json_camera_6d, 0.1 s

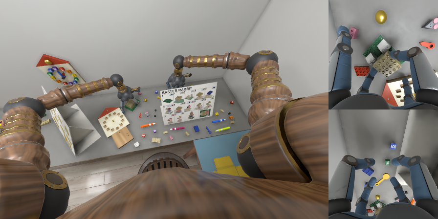R 97 -170 959, 0 49 87, -49 76 -43, 72, tips 0 -46 179, 46 0 179, 0 46 179, -45 0 179. L -291 -73 968, 6 41 91, 87 42 -25, 56, tips 0 38 178, 124 0 174, 0 -38 177, -115 0 177. Base. Camera 856, 0 -49 -87
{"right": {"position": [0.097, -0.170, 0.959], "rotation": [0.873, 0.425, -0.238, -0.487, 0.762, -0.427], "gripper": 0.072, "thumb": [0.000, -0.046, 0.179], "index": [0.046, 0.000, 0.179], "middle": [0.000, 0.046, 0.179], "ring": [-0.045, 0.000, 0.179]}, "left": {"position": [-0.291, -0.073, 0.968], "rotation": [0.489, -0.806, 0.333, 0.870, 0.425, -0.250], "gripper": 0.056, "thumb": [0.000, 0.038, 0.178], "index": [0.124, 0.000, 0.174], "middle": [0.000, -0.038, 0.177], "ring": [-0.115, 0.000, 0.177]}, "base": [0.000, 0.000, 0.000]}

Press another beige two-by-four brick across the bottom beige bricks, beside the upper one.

{"right": {"position": [0.097, -0.170, 0.960], "rotation": [0.873, 0.424, -0.239, -0.487, 0.762, -0.427], "gripper": 0.071, "thumb": [0.000, -0.046, 0.178], "index": [0.046, 0.000, 0.179], "middle": [0.000, 0.046, 0.178], "ring": [-0.045, 0.000, 0.179]}, "left": {"position": [-0.291, -0.066, 0.980], "rotation": [0.489, -0.805, 0.336, 0.870, 0.425, -0.249], "gripper": 0.041, "thumb": [0.000, 0.011, 0.164], "index": [0.129, 0.000, 0.171], "middle": [0.000, 0.000, 0.157], "ring": [-0.115, 0.000, 0.177]}, "base": [0.000, 0.000, 0.000]}
